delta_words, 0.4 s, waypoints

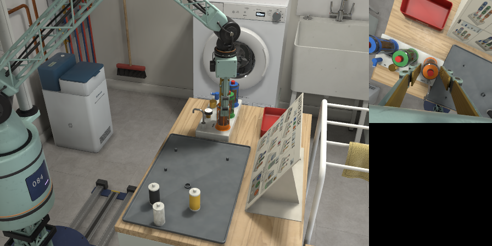R 153 888 1459, 1 100 0, -1 0 -100, 68. Base. Camera 1035, -1 55 83, 100 2 0

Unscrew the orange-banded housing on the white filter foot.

R right 0 cw 39 open 1
